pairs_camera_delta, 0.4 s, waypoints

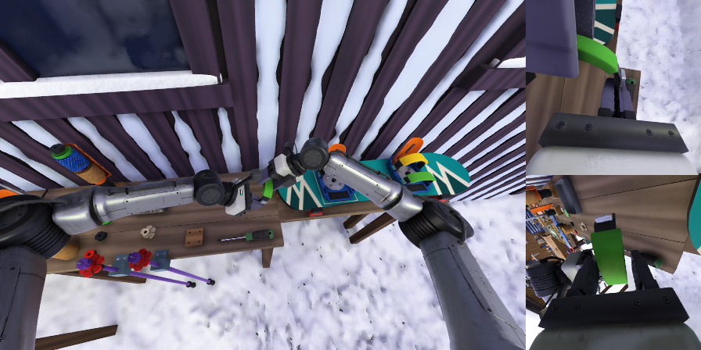R 16 22 569, -71 46 54, 70 35 62, 52. L -19 92 566, 70 34 62, 11 81 -57, 4. Base. Head -6 55. Camera 662, 0 -57 -82

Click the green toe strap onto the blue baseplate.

R: position x=+0 y=-1 z=+0 rotation rx=+0.1 ry=+0.0 rz=+0.1 grip=-40 | L: position x=+0 y=+0 z=+0 grip=-4 | base forward=+0 left=+0 turn_left=+0.0
